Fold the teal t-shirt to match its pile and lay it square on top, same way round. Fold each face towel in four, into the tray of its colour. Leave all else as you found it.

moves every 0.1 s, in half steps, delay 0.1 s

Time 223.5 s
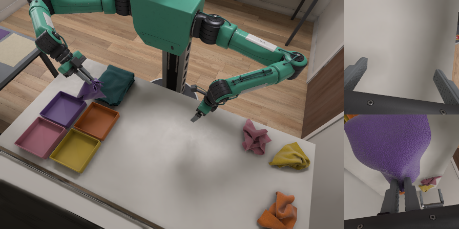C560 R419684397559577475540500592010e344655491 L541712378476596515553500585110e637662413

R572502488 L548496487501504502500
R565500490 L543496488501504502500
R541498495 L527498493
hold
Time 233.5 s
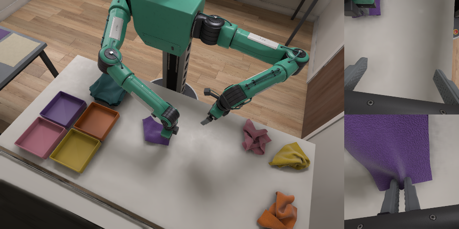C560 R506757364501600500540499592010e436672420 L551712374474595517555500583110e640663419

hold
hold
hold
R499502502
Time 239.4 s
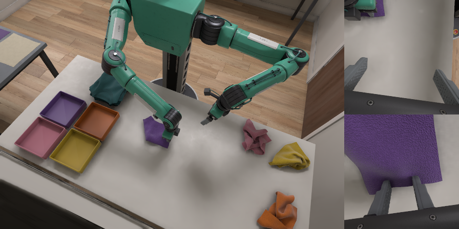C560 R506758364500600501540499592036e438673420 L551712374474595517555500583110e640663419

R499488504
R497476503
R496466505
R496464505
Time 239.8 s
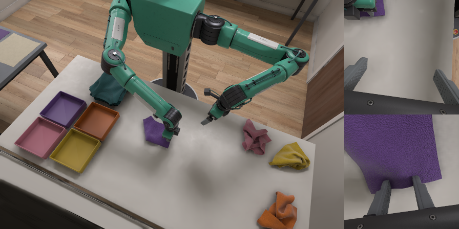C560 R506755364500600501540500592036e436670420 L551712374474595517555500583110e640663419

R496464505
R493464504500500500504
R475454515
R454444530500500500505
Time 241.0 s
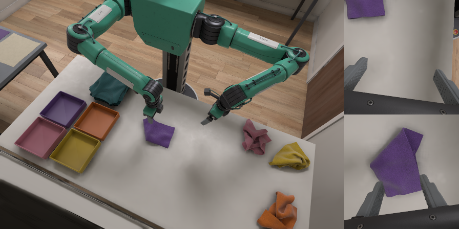C560 R481722380500600499540501592060e403644429 L551712374474595517555500583110e640663419

R466462523
hold
R499498504
hold
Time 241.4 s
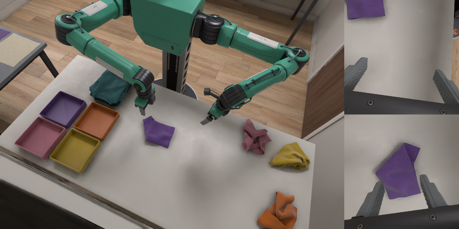C560 R476716383500600500540500592060e398641431 L550712374474595517555500583110e641663419

R494498507501500498500 L493498504500500500495
R471494521498500493500 L466506515499496498500
R444488535494500486497 L437514523496490493500
R427484543492500483500 L419518526495486490495
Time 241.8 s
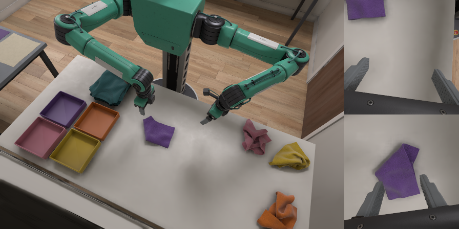C560 R470715387505600498540500592057e389641436 L544714376476596515553500585105e638662414

R424486544493500481500 L417518526497486491500e456494439
R431486542493500481500 L423520527496486493495e448494435
R433484543492500483496 L426520526496486493500e444492435
R431484544492500483500 L423520527496486493495e435496431
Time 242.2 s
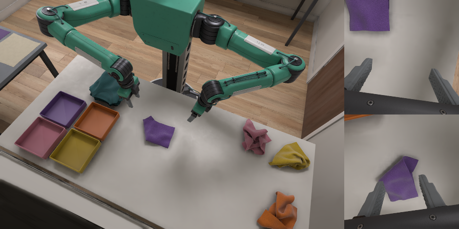C560 R457712394516598493540500592052e369643451 L530718381480598510544499590095e628661401

R429486543492500483500 L421518527496486493500
R429484543495500482500e427518591 L421516527496486493495
R431484542495500482496 L424520525496486493500
R439488538492500483500 L428530525494488492495
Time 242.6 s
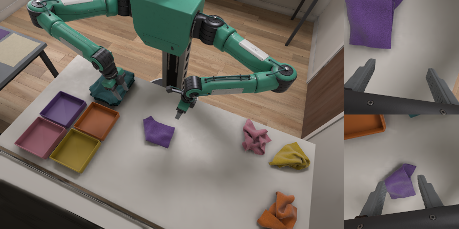C560 R440708404530594487540500592049e353647471 L511723386486599505534500594085e611660387

R449494531492498483500 L435542522493490494500
R455494526492498483500 L440544520491490495495
R457494527492498483500 L442546518493490496500
R456496529493498481500 L440546520493490494495
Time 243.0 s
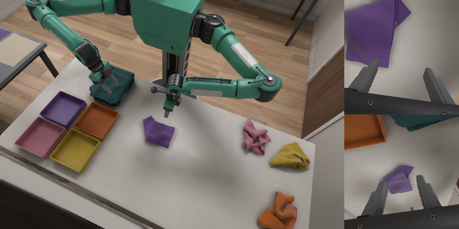C560 R430708410542589482539500592049e345654489 L498732390491600499526503596075e594664377

R454494528493498481497 L440546520493492494500
R454494528492498483500 L440544520492492493495
R455494526492498483500 L440544520491490495500
R457494527493498481500 L442546520493490496495
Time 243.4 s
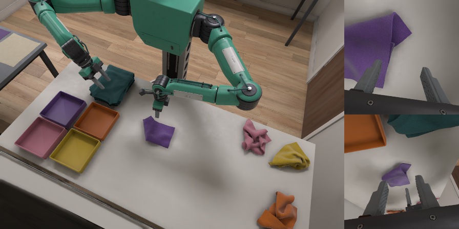C560 R421707415552583478538500593046e341660506 L486741394495600494521507598065e574670371

R459494525494498484500e494510561 L447542518493492496500
R474494517497498491500e497504537 L465526513495494496495e446514492
hold
R504498501500500500500 L502498501499500502495
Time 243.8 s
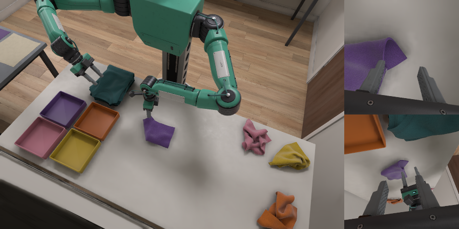C560 R414706419560577476537500593046e340661515 L477748397499599490516511598055e562673369

hold
L502498501500500500495
hold
L502498501500500500495
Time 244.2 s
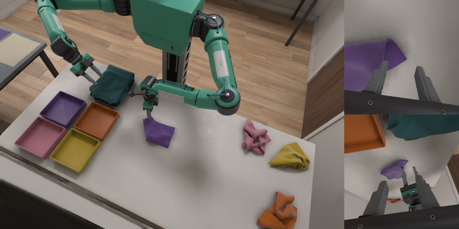C560 R414706419560577476537500593046e340661515 L477748397499599490516511598045e562673369

hold
L504498501500500500495
hold
L502500501
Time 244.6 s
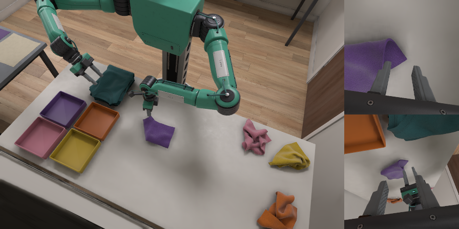C560 R414706419560577476537500593046e340661515 L477748397499599490516510598035e562673369

L500508500
L500516500
L498520499
L498520499
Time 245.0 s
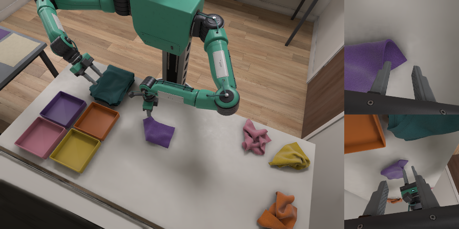C560 R414706419560577476537500593046e340661515 L477751396499599490516510598035e562675369

L500518500
L502516501
L503516503500500500497
L503516503
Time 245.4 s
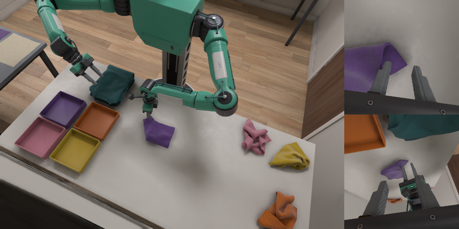C560 R414706419560577476537500593046e340661515 L477755396499599490516510598035e561677370

L502510501
hold
hold
hold
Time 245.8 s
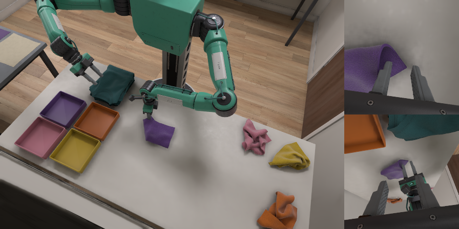C560 R414706419560577476537500593046e340661515 L477757396499599490516510598032e561678370

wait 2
L502504501
L502508501
L501512502
L501512502
L502512501
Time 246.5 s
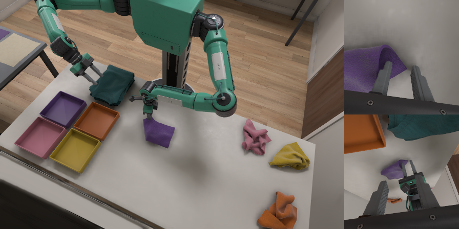C560 R414706419560577476537500593046e340661515 L477759396499599490516510598032e561680370

L502510501
L501506502
hold
hold
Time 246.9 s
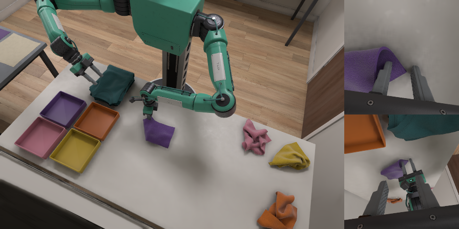C560 R414706419560577476537500593046e340661515 L477760396499599490516510598032e561680370

L502500499
L501500496499500502494
L500500494
L500500492500500500495
L502498492500500500495
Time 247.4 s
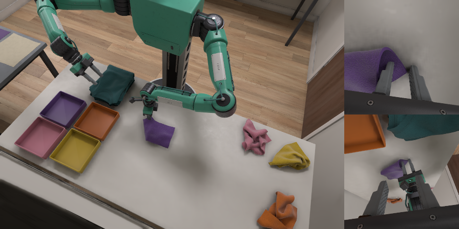C560 R414706419560577476537500593046e340661515 L476760395499599490516511598021e561680370

L502498492500500500495
L500498492500500500495
L500498492500500500495
L500498494
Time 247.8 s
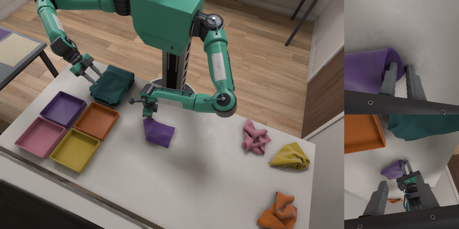C560 R414706419560577476537500593046e340661515 L476760393499599490516510598013e561680370

hold
hold
L501500502500500500496
hold
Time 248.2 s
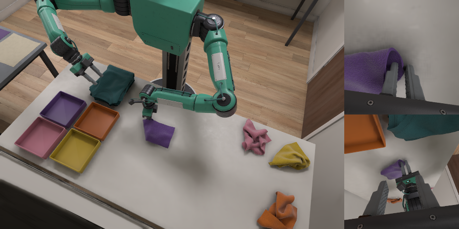C560 R414706419560577476537500593046e340661515 L476760393499599490516510598008e561680370

L504500501500500500497
hold
hold
hold
L502500501500500500497
